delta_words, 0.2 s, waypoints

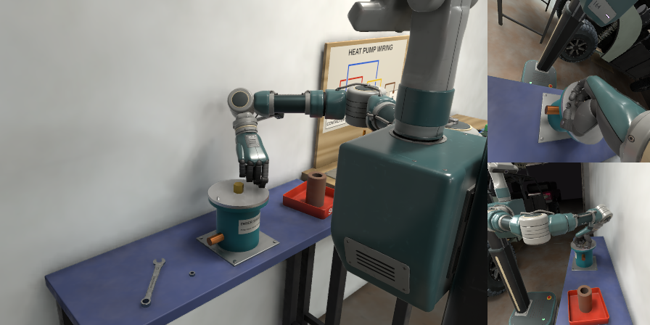R 46 480 1021, 0 100 0, 29 0 -96, 10, tips 17 29 106, 17 65 108, 6 43 74, -10 40 66, -21 40 59. Camera 1407, 1 38 93, 100 -2 0

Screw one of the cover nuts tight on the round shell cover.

R right 1 away 1 tipaway 0 close 9t501505500i501491500m500500500r500500500l500500500
